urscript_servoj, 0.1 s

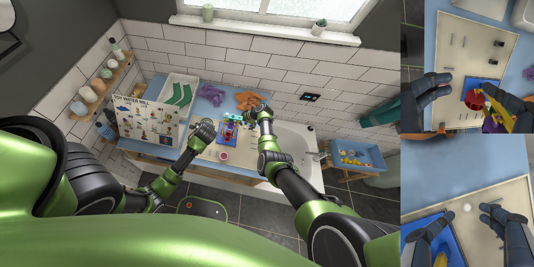R joints -1 32 46 35 -66 89, 690 -176 55, 14 -13 -98, -22 -97 10, 43, tips 0 -31 145, 12 29 146, -12 29 147. L joints -28 -4 113 -28 -67 -146, 499 71 175, 17 3 -98, 98 9 18, 48, tips 0 33 130, 12 -32 131, -12 -32 131. Torso joints 821. Base. Camera 98 14 929, 47 10 -88, 22 -98 0
servoj([-0.0112, 0.5645, 0.8086, 0.6067, -1.1448, 1.5492]) # right
rq_move(167) # right
set_thumb([0.000, -0.031, 0.145]) # right
set_index([0.012, 0.029, 0.146]) # right
set_middle([-0.012, 0.029, 0.147]) # right
servoj([-0.4885, -0.0673, 1.9731, -0.4885, -1.1697, -2.5454]) # left
rq_move(159) # left
set_thumb([0.000, 0.033, 0.130]) # left
set_index([0.012, -0.032, 0.131]) # left
set_middle([-0.012, -0.032, 0.131]) # left
set_torso([0.821])
set_base([0.000, 0.000, 0.0000])

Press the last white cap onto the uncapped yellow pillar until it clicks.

servoj([-0.0103, 0.5668, 0.7926, 0.6122, -1.1310, 1.5372]) # right
rq_move(171) # right
set_thumb([0.000, -0.029, 0.145]) # right
set_index([0.012, 0.027, 0.146]) # right
set_middle([-0.012, 0.027, 0.147]) # right
set_base([0.000, 0.000, 0.0005])
